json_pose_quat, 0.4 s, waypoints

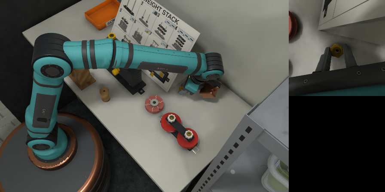R 449 -557 17, -2 38 -93, 100 5 1, 29. Camera -195 -677 1001, 47 22 -85, 43 -91 0
{"arm": {"position": [0.449, -0.557, 0.017], "rotation": [0.138, -0.675, -0.712, -0.135], "gripper": 0.029}}

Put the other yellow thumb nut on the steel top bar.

{"arm": {"position": [0.394, -0.549, 0.130], "rotation": [0.123, -0.578, -0.800, -0.104], "gripper": 0.013}}
